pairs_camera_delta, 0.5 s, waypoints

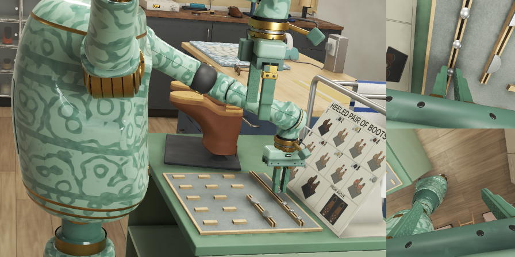R 116 -44 1152, -10 95 28, 8 29 -95, 110. L 245 169 1832, -10 95 29, -96 -2 -29, 13. Base. Camera 702, 10 -95 -28

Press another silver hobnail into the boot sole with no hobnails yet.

R: position x=+0 y=+0 z=+0 | L: position x=-52 y=-158 z=+41 rotation rx=-0.7 ry=+4.2 rz=+1.8 grip=-13 | base forward=+0 left=+0 turn_left=+0.0
